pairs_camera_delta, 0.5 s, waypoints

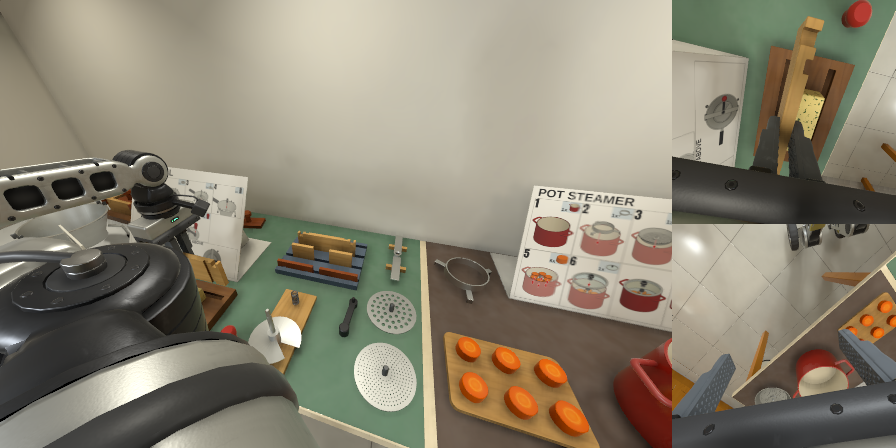R 395 152 -97, 0 83 56, -67 -42 61, 110. L -347 76 515, 0 83 56, -28 53 -80, 11. Base. Head 48 34. Camera 504, 0 -83 -56

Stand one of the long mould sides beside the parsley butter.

R: position x=+0 y=+0 z=+0 | L: position x=-1 y=+16 z=+11 rotation rx=+0.1 ry=-0.1 rz=-0.1 grip=-11 | base forward=+0 left=+0 turn_left=+0.0 | head pan=-0.2 tilt=+0.0
